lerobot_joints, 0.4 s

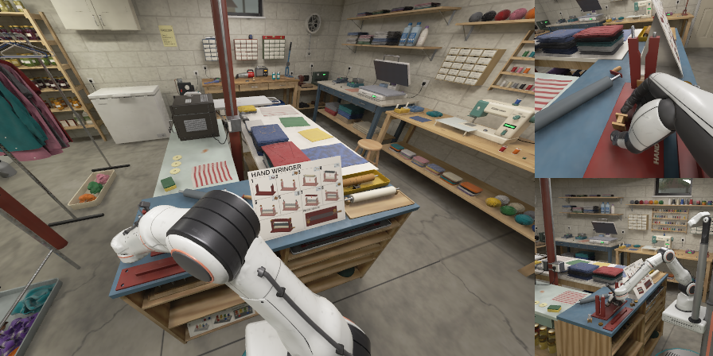R joints -57 33 98 -80 84 158, 565 367 34, 64 10 -76, 15 -99 0, 27, tips 22 33 177, 22 100 178, 9 62 105, -14 57 94, -30 55 85. Torso joints 457. Base. Camera 26 145 675, 78 -13 -62, -16 -99 0
{"j1.pos": -57.0, "j2.pos": 33.0, "j3.pos": 98.2, "j4.pos": -80.3, "j5.pos": 84.5, "j6.pos": 158.3, "grip.pos": 19, "thumb_x.pos": 21.8, "thumb_y.pos": 33.0, "thumb_z.pos": 176.8, "index_x.pos": 21.9, "index_y.pos": 100.1, "index_z.pos": 178.4, "middle_x.pos": 9.2, "middle_y.pos": 61.5, "middle_z.pos": 105.3, "ring_x.pos": -13.8, "ring_y.pos": 57.3, "ring_z.pos": 94.0, "little_x.pos": -30.0, "little_y.pos": 55.2, "little_z.pos": 84.5, "t1.pos": 456.7, "forward.pos": 0.0, "left.pos": 0.0, "turn_left.pos": 0.0}

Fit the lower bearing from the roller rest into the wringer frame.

{"j1.pos": -56.8, "j2.pos": 32.4, "j3.pos": 99.4, "j4.pos": -80.9, "j5.pos": 83.2, "j6.pos": 158.2, "grip.pos": 13, "thumb_x.pos": 20.9, "thumb_y.pos": 38.8, "thumb_z.pos": 176.9, "index_x.pos": 20.9, "index_y.pos": 94.1, "index_z.pos": 178.4, "middle_x.pos": 9.2, "middle_y.pos": 62.3, "middle_z.pos": 105.4, "ring_x.pos": -13.9, "ring_y.pos": 57.4, "ring_z.pos": 93.0, "little_x.pos": -29.7, "little_y.pos": 55.1, "little_z.pos": 84.6, "t1.pos": 456.7, "forward.pos": 0.1, "left.pos": 0.0, "turn_left.pos": 0.0}
